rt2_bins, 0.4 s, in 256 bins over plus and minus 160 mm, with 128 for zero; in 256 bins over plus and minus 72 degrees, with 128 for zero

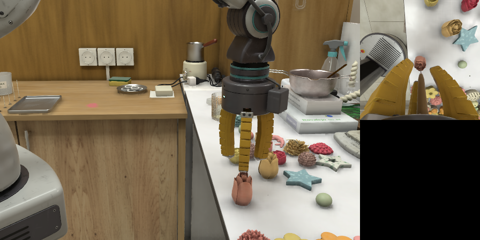R 435 -210 90, 1 -1 -100, 87 -49 1, 45. Camera -61 -494 360, 71 62 -33, 66 -75 1

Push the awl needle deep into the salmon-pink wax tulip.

0 128 128 127 128 128 128 145
